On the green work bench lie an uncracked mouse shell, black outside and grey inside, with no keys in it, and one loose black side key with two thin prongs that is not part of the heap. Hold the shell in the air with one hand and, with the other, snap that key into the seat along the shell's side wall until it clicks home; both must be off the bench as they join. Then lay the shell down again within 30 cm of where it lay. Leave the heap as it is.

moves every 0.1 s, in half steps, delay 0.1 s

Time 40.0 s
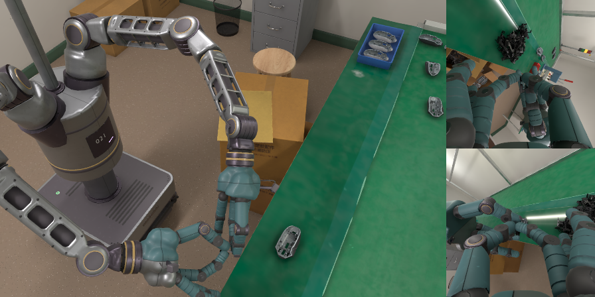C550 R493754363591538518490561421000t500473730i537624732m500498729r463624732e338655400 L503757373493562422517423438003t500517732i537376732m500486735r463362727e465689544

Lt500507500i500478488m500493500r500483488
Rt500518493m500479489 Lt500505500i500478487m500496500r500486490
Lt500501500i500480485m500499500r500483486
Lt500498500i500483487m500501500
Li500488490r500488490
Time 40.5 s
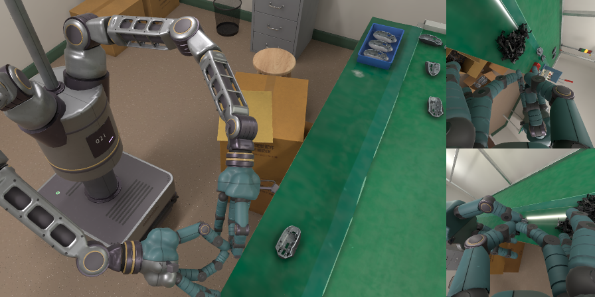C550 R493754363591538518490561421000t500474730i537624732m500498730r463624732e338655400 L503757373493562422517423438015t500524732i537346714m500480734r463349718e465689544

Lr500490491
Li500497498r500490492
Lr500490491
Lr500494494
Lr500494494
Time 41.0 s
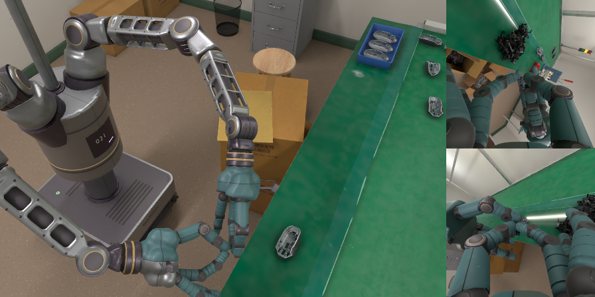C550 R493754363591538518490561421000t500474730i537624732m500498730r463624732e338655400 L503757373493562422517423438012t500522732i537335706m500481734r463340710e465689544

Lr500494495
L500494504r500494494
hold
Lr500499499
hold
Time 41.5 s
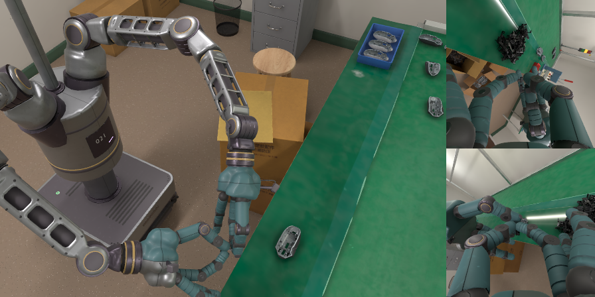C550 R493754363591538518490561421000t500474730i537624732m500498730r463624732e338655400 L503757373493562422517423438012t500522732i537336707m500481734r463336707e465689544

hold
L498484519t500506500m500494500
Rm500477488 L501470538t500512500m500489500
L506454560500498500500t500516500m500484500
L511450569502494504500t500518500m500482500
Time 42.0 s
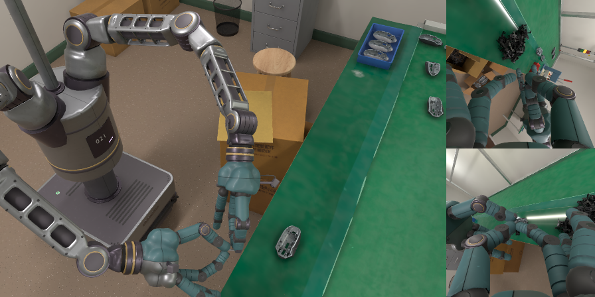C550 R493754363591538518490561421000t500474730i537624732m500498730r463624732e338656400 L504754377494562421517423438027t500529732i537336707m500474734r463336707e466687548

R497496504 L524468569504478516500t500519500m500482500e509474552
L538494564507462530500t500519500m500482500e502474535
L546520555509452538500t500519500m500482500e495472512
L551528546509448538500t500519500m500482500
L551534541509446538500t500517500m500483500e491480487
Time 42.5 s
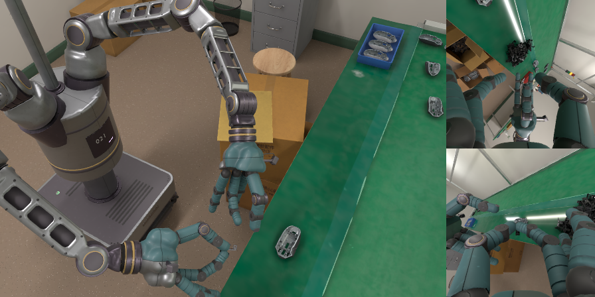C550 R493754363591538518490561421000t500474730i537624732m500498731r463624732e338656400 L512752393502565424549433445081t500556732i537336707m500446735r463336707e467676561

R499496503 L553534542508444537500m500489500
L553534542505444536500
L551532541504442534500e482470473
L549534542503440532500e483476471
L548532540502440530500t500501500e479474464
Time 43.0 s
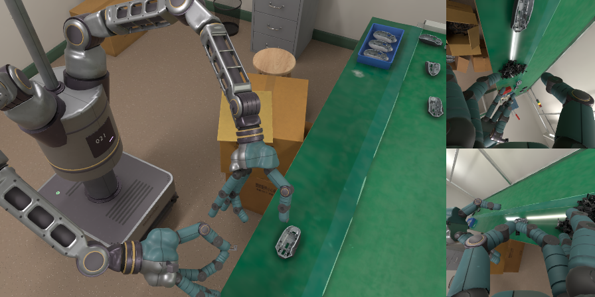C550 R493754363591538518490561421000t500474730i537624732m500498731r463624732e338656400 L527763403516571431589459478108t500569732i537336707m500433735r463336707e464669559

L552534543500440530500
L552532540497440529500e481484458
L551534541496440527500e478488453
L550536540495438525500e475490448
L547540539494440523500e481502447
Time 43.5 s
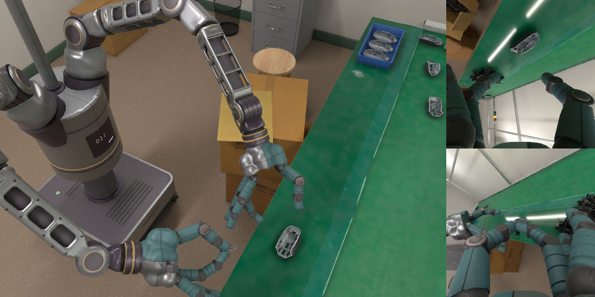C550 R493754363591538518490561421000t500474730i537624732m500498731r463624732e338656400 L540773413529575441594487530109t500570732i537336707m500433735r463336707e460663553

L543548536495446521500
L531564525498464513500
L513572511500482504500
L500568504
Rt500516494m500477487 L499548503
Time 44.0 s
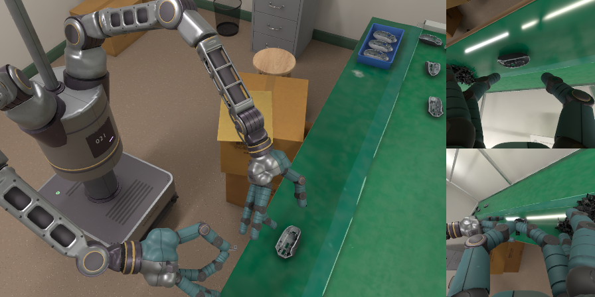C550 R493755363591538518490561421000t500474730i537624732m500498731r463624732e338656400 L549788419537578449580501560109t500570732i537336707m500433735r463336707e457666543

L497524504
hold
hold
hold
hold
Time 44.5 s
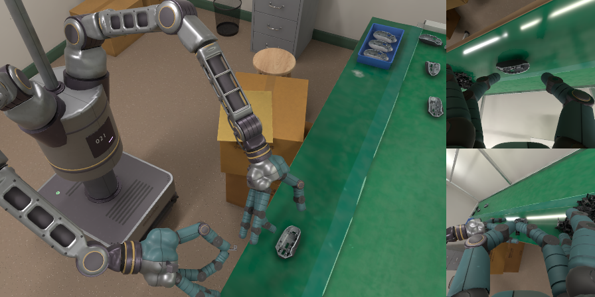C550 R493754363591538518490561421000t500474730i537624732m500498731r463624732e338656400 L549793419538578450580500560109t500570732i537336707m500433735r463336707e457669540

hold
L499514498500494500500
L502534495500488500500
L500548491500488500500
R499496503 L502546495500490500500
L497538495
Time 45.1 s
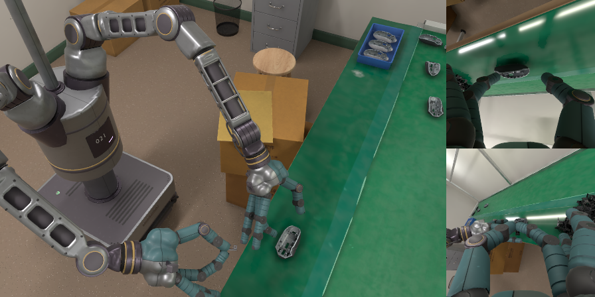C550 R493755363591538518490561421000t500474730i537624732m500498731r463624732e338656400 L550800418540578452576500564109t500570732i537336707m500433735r463336707e456672534

L497528490
L498516479
R499496503 L499502467
L503496462
L508494464
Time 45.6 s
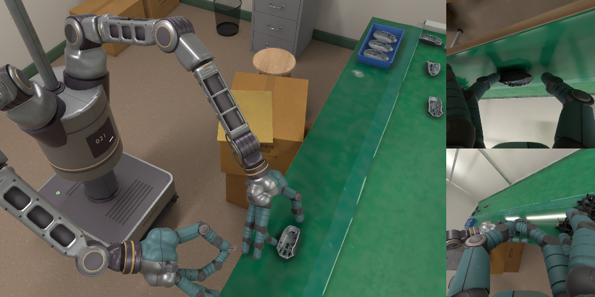C550 R492754363591538517490561421000t500474730i537624732m500498731r463624732e338655400 L550807413541578453575500566109t500570732i537336707m500433735r463336707e455679529

L517498468
L523496470
Rm500476486 L526496473
L528494476
L532496483
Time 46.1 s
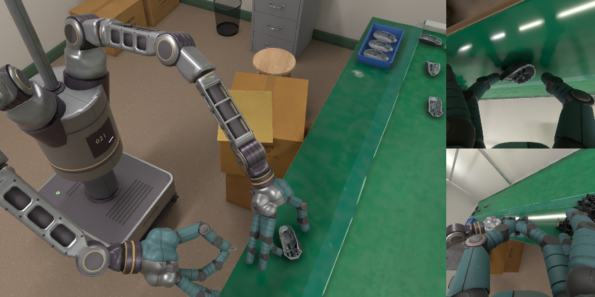C550 R493754363591538518490561421000t500474730i537624732m500498730r463624732e338655400 L554807404541579454575500566109t500570732i537336707m500433735r463336707e455690524

L530496489
L519496497
hold
hold
L496496502499498498500
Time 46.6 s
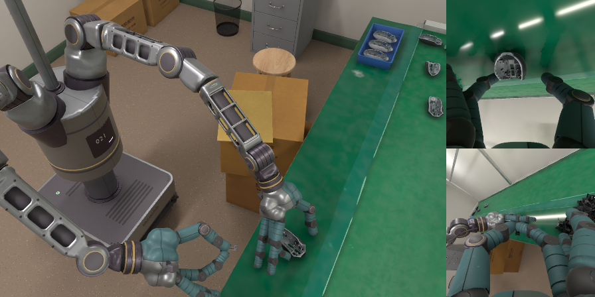C550 R493754363591538518490561421000t500474730i537624732m500498730r463624732e338655400 L560807401541579453575500566109t500570732i537336707m500433735r463336707e455701522

hold
hold
hold
L488496504501500502500t500495500m500506500
L479496504504500503500t500489500m500511500
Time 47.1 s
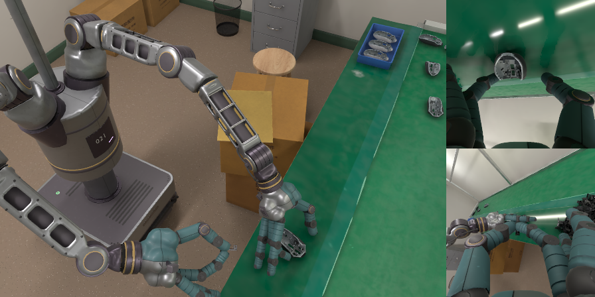C550 R493754363591538518490561421000t500474730i537624732m500498730r463624732e338655400 L560807401542578453575500567109t500570732i537336707m500433735r463336707e455700522

L474496502506500503500t500488500m500512500
L477496503507502505500t500488500m500511500
L478498505505502506500t500495499i500501501m500508499r500502502
L480500506505500506500t500499500i500500499m500501500r500500499
L486498503t500496499m500505499r500501500
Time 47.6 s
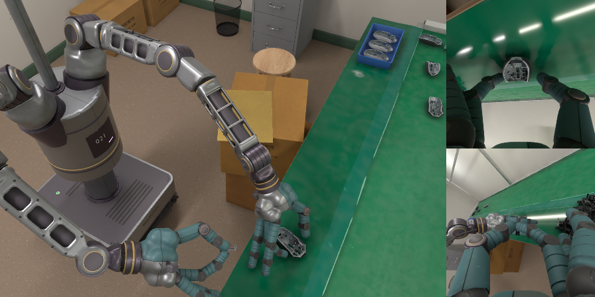C550 R493754363591538518490561421000t500474730i537624732m500498730r463624732e338655400 L555807401538582457575500566081t500557732i537336707m500447734r463336707e454698521

Lt500489499i500503502m500515498r500506505
Lt500498500i500496496m500503500r500499500
Lt500492499i500497497m500510499r500504504
Lt500497500i500492493m500504500r500498498
Lt500488498i500496497m500518496r500503503
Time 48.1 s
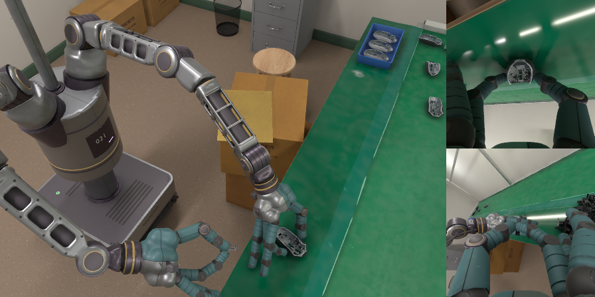C550 R493754363591538518490561421000t500474730i537624732m500498730r463624732e338655400 L553808401537583458575500566067t500551731i537344714m500455734r463338709e453698520

Lt500480496i500501501m500528492r500510508
Lt500478494i500508506m500531490r500510508
Lt500476494i500511508m500533490r500510508
Li500510507r500511507
Li500511507r500511507
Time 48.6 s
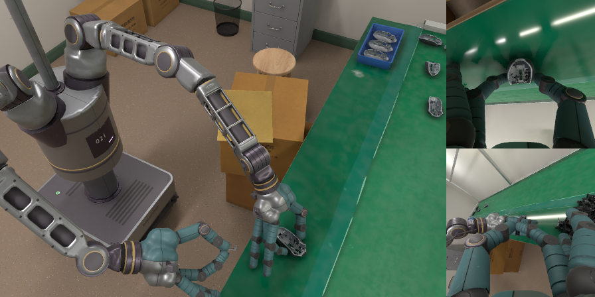C550 R493754363591538518490561421000t500474730i537624732m500498730r463624732e338655400 L553808401537583458575500566059t500547731i537349718m500460733r463349717e453698520

Li500511507r500511507
Li500511507r500511506
Li500511507r500510506
hold
Li500509505r500506503
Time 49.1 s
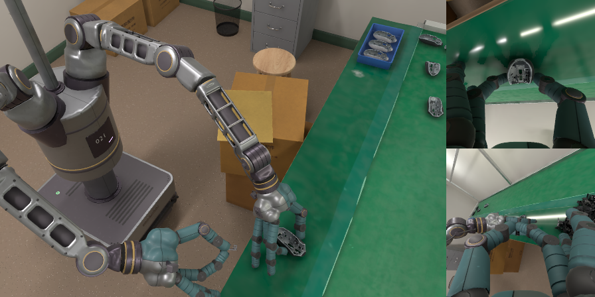C550 R493754363591538518490561421000t500474730i537624732m500498730r463624732e338655400 L553807401536583457575501566058t500546731i537357723m500460733r463366728e454699520

hold
hold
R502492512495496496500 L500480504i500509505r500503501
R503488523488492490500 L500460504
R505482536484486486500 L498436505502502495500i500508504r500503501
R505478540481482485500 L489426506501506497500i500505502
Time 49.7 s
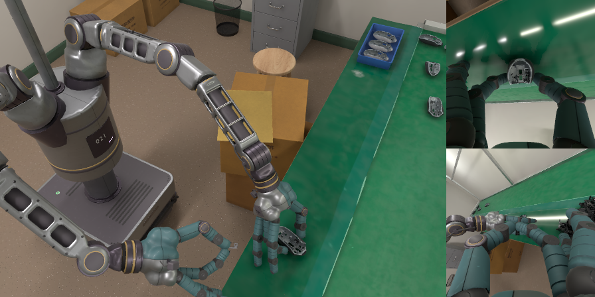C550 R493754365591536519494558419000t500474730i537624732m500498730r463624732e338656400 L553804401537583457575501566058t500546731i537367729m500460733r463374732e454696521

R509478547480478483500 L483424511499516494500
R509480547479478482500 L475438517501528493500i500505502
R510480549478478480500 L471454522498534492500
R511478546478478480500 L470464525498536492500
R511476548477478482500 L470468525497538490500
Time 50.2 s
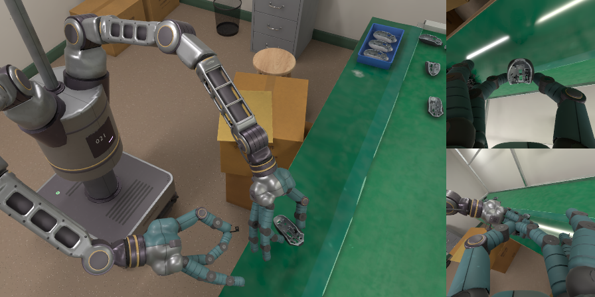C550 R496749376592526529517541410000t500474730i537624732m500498730r463624732e336660397 L549789403535580452585496553058t500546731i537374732m500460733r463376732e457680531

R511476546477478482500 L469468523495538491500
R510476549479478482500 L469468523496536493500
R509478547479478482500 L471468522496536493500
R511478546479478482500 L470468520496538493500
R511476548479476482500 L471470522496538493500
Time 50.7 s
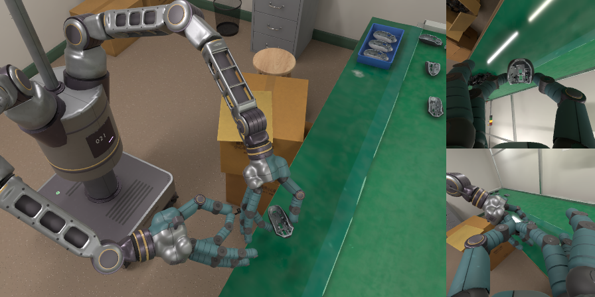C550 R498744388589519542539518410000t500474730i537624732m500498730r463624732e339665396 L541782408525577441596487525058t500546731i537375732m500460733r463376732e463675549

R512478550479478482500 L472470524496538493500
R511476546479478482500 L474470523496536493500
R511478546477478482500 L472468524496536493500
R511476546477478482500 L470468520495536491500
R511474548478478480500 L471470522495538491500
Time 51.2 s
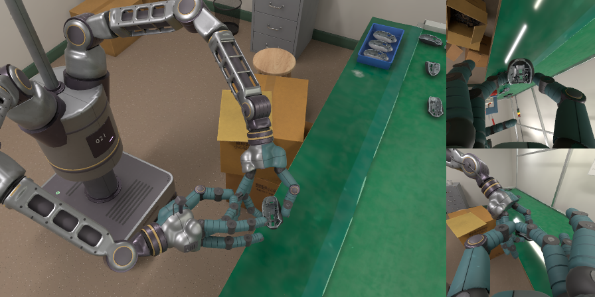C550 R501739400581515556557493418000t500474730i537624732m500498730r463624732e344669396 L533774413512574434598479494058t500546731i537375732m500460733r463376732e469680565

R511476548479478482500t500516494m500475485 L473470521496538493500
R516482548479480482500 L474470523495536494500
R521488550480480483500 L473468521494536492500
R530504545484484486500 L473470521495536491500
R538520539491490491500 L472468519496536493500
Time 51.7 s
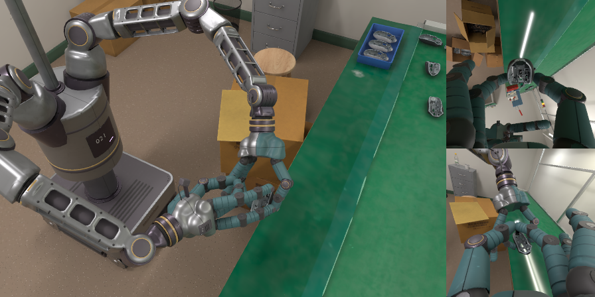C550 R505735412572515568568468435000t500474730i537624732m500498730r463624732e352672398 L525767418497572431588469465058t500546731i537375732m500460733r463376732e472686574

R540534529495496496500 L473470517496536493500
R538536521 L473472518496534493500
R531530516 L477476516497528495500
R525524514 L482480514498520496500
R514514509 L490488507499512498500
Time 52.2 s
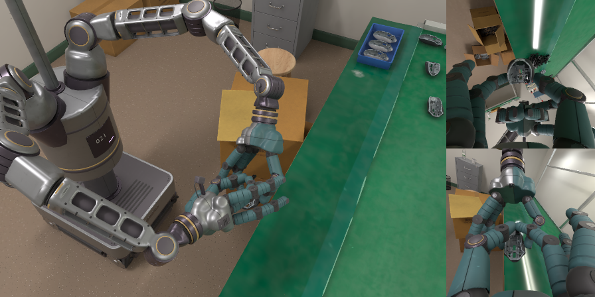C550 R515743419568516571571462440000t500474730i537624732m500498730r463624732e362681400 L518760422483571432572462442058t500546731i537375732m500460733r463376732e473691576

R505502504
hold
hold
hold
L499496503
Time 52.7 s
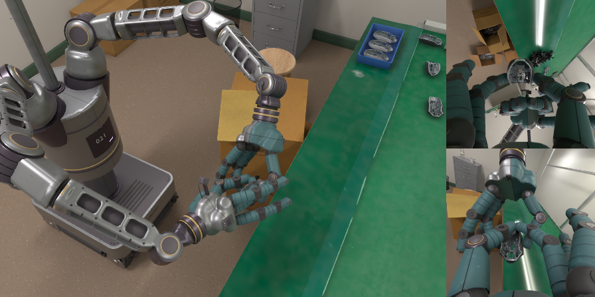C550 R517745419569515570570462440000t500474730i537624732m500498730r463624732e364683400 L517759422480571433568461438058t500546731i537375732m500460733r463376732e473692575

hold
L498496501
hold
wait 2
R494498505504500503500 L492496506504500503500
R488500506510498506500 L485496510510498506500
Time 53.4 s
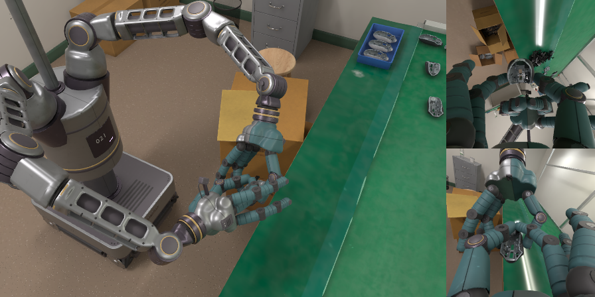C550 R517745419569516570570462440000t500474730i537624732m500498730r463624732e363683400 L517759422480571433568461438058t500546731i537375732m500460733r463376732e473692575

R480504508519496510500 L473496517518498509500
R472508510525496514500 L465498520524496512500
R464512514532494517500 L457498525531496516500
R463514515534494518500 L453498527534496518500
R464514514532492519500 L455498526533498516500
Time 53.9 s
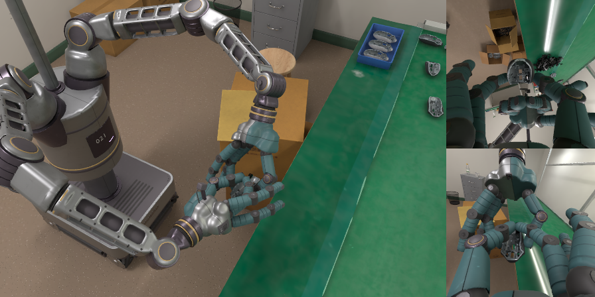C550 R511747422566510574574480436000t500474730i537624732m500498730r463624732e363686399 L510760427474579444573478435058t500546731i537375732m500460733r463376732e472686570

R467514515529494517500 L460500523531498516500
R473508514522494511500 L469498518523498513500
R481504512515496508500 L478498514515498508500
R491500509508496503500 L489496510508500503500
R497498506
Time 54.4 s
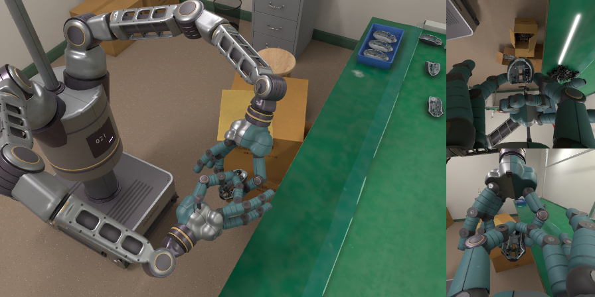C550 R504750424562501578578505438000t500474730i537624732m500498730r463624732e361691397 L501761432465585461576501435058t500546731i537375732m500460733r463376732e469682560

hold
L496498502
R499496503
hold
hold
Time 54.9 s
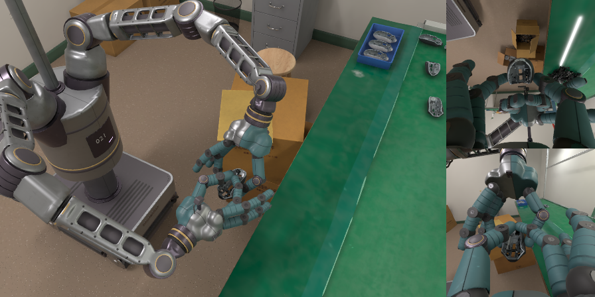C550 R504750425562500579579506439000t500474730i537624732m500498730r463624732e362693397 L501761432465586462576502435058t500546731i537375732m500460733r463376732e468682558

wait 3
R499500503 L498496505
R501504502
R501508502
R501508502500498500500
R499508503
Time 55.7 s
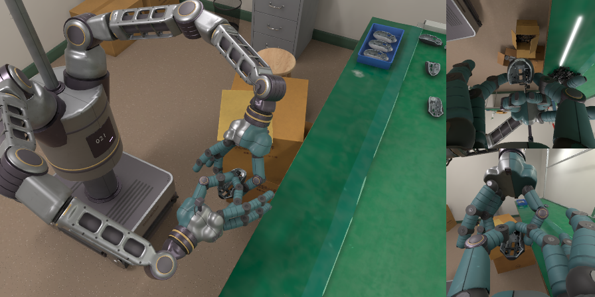C550 R504752424561500579579506439000t500474730i537624732m500498730r463624732e363694397 L501761433465586462576502435058t500546731i537375732m500460733r463376732e468682559

R500508504
R499508503
R501508502499498503500
R501508502
R502506504500500500500
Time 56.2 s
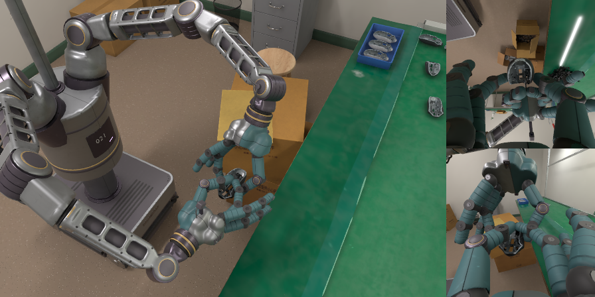C550 R504755424560501580580506440000t500474730i537624732m500498730r463624732e364697397 L501761433465586462576502435058t500546731i537375732m500460733r463376732e468682559

R499506503499502498500
R500504500
R502502499497500499500
R501502497496500497500
R498500496
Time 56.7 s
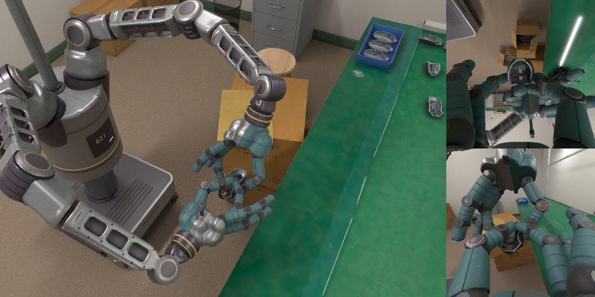C550 R505757424560501580580505440000t500474730i537624732m500497730r463624732e365699398 L501761433465586462576502435058t500547731i537375732m500460733r463376732e468682559

R495500494499502498500
R493500495 L497494504500500500500
R491502496
R491502496496500502500
R493500495495500503500 L502494504
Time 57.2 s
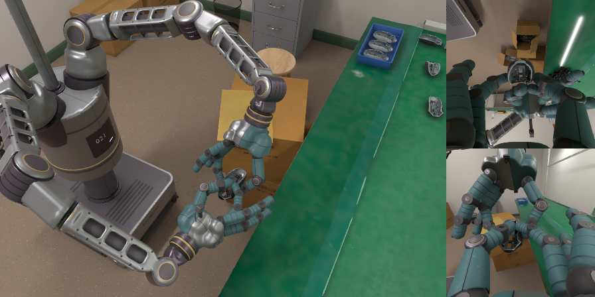C550 R504758423561500579579504439000t500474731i537624732m500497730r463624732e365700397 L501761432465586463576503435058t500547731i537375732m500460733r463376732e468682558

R495498498489502506500
R497496504484504508500
R498492505480504510500
R499492507481504512500 L497492504
R502492508481504512500
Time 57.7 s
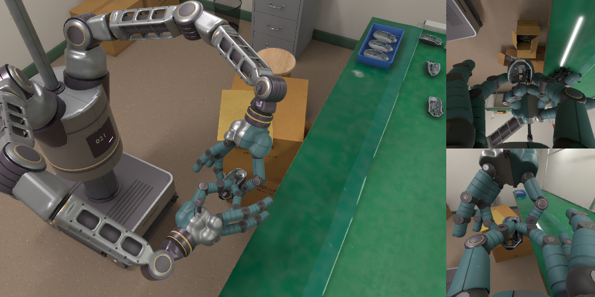C550 R503758422562512577578502437000t500474730i537624732m500497730r463624732e362691397 L501761432465586463576503435058t500547731i537375732m500460733r463376732e468683558

R502494508482506509500e506448515
R500494504487504505500
R499496503492502502500
hold
hold
